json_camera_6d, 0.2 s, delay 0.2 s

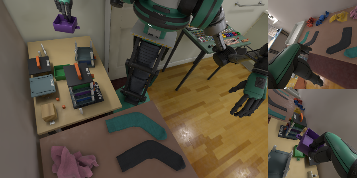R -379 -416 805, -17 73 66, 1 67 -74, 0, tips 15 40 124, 24 53 126, 6 53 125, -10 42 56, -22 42 51. L 419 52 587, -18 58 80, 31 -74 60, 96, tips 15 12 123, 21 -106 124, 4 -106 126, -13 -107 122, -28 -104 102. Base. Camera 1599, 18 -57 -80
{"right": {"position": [-0.379, -0.416, 0.805], "rotation": [0.985, 0.123, 0.119, 0.006, 0.670, -0.742], "gripper": 0.000, "thumb": [0.015, 0.040, 0.124], "index": [0.024, 0.053, 0.126], "middle": [0.006, 0.053, 0.125], "ring": [-0.010, 0.042, 0.056], "little": [-0.022, 0.042, 0.051]}, "left": {"position": [0.419, 0.052, 0.587], "rotation": [-0.933, -0.357, 0.051, 0.314, -0.736, 0.600], "gripper": 0.096, "thumb": [0.015, 0.012, 0.123], "index": [0.021, -0.106, 0.124], "middle": [0.004, -0.106, 0.126], "ring": [-0.013, -0.107, 0.122], "little": [-0.028, -0.104, 0.102]}, "base": [0.000, 0.000, 0.000]}

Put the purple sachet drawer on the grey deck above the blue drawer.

{"right": {"position": [-0.339, -0.396, 0.898], "rotation": [0.970, -0.042, 0.240, 0.204, 0.678, -0.706], "gripper": 0.000, "thumb": [0.017, 0.056, 0.118], "index": [0.022, 0.044, 0.122], "middle": [0.005, 0.045, 0.121], "ring": [-0.010, 0.042, 0.056], "little": [-0.021, 0.041, 0.051]}, "left": {"position": [0.419, 0.052, 0.587], "rotation": [-0.933, -0.357, 0.051, 0.315, -0.736, 0.600], "gripper": 0.096, "thumb": [0.015, 0.012, 0.123], "index": [0.021, -0.106, 0.124], "middle": [0.004, -0.106, 0.126], "ring": [-0.013, -0.107, 0.122], "little": [-0.028, -0.104, 0.102]}, "base": [0.000, 0.000, 0.000]}
